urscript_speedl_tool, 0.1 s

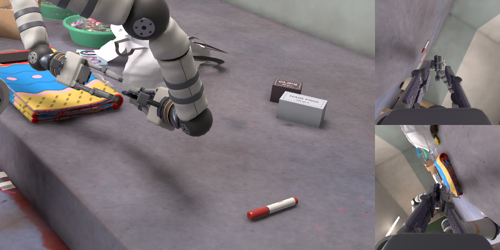R -61 548 1352, -57 16 81, -29 88 -38, 11. L -130 548 1408, 85 6 -52, 28 -88 37, 34. Camera 682, 4 41 91, 99 -10 0

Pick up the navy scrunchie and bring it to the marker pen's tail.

speedl(in_tool([0.000, 0.000, 0.000, 0.00, 0.00, 0.00]), a=5) # right
rq_move(238) # right
speedl(in_tool([0.000, 0.000, 0.000, -0.02, 0.01, -0.03]), a=5) # left
rq_move(182) # left
